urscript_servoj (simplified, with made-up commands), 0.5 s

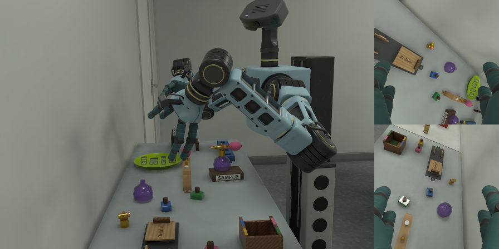R joints 44 42 -22 132 93 -80 57, 387 -44 333, 16 81 -57, 94 5 34, 112, tips 19 -66 131, 19 66 131, -19 66 131, -19 -66 131. L joints 8 66 34 103 -82 99 -47, 443 422 325, 49 -46 -74, 33 -69 65, 112, tips 19 66 131, 19 -66 131, -19 -66 131, -19 66 131. Torso joints 694. Base. Camera 466 1293 531, -8 -98 -21, -100 9 -4
right: servoj([0.7608, 0.7402, -0.3822, 2.3013, 1.6195, -1.3886, 0.9866])
right: rq_move(0)
right: set_thumb([0.019, -0.066, 0.131])
right: set_index([0.019, 0.066, 0.131])
right: set_middle([-0.019, 0.066, 0.131])
right: set_ring([-0.019, -0.066, 0.131])
left: servoj([0.1345, 1.1466, 0.5857, 1.8014, -1.4362, 1.7345, -0.8154])
left: rq_move(0)
left: set_thumb([0.019, 0.066, 0.131])
left: set_index([0.019, -0.066, 0.131])
left: set_middle([-0.019, -0.066, 0.131])
left: set_ring([-0.019, 0.066, 0.131])
set_torso([0.694])
set_base([0.000, 0.000, 0.0000])

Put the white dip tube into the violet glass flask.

right: servoj([0.7581, 0.7413, -0.3802, 2.3034, 1.6207, -1.3876, 0.9859])
left: servoj([0.6190, 0.9186, -0.1770, 1.6958, -1.6582, 1.7718, -0.0631])
set_base([0.000, 0.000, -0.0002])
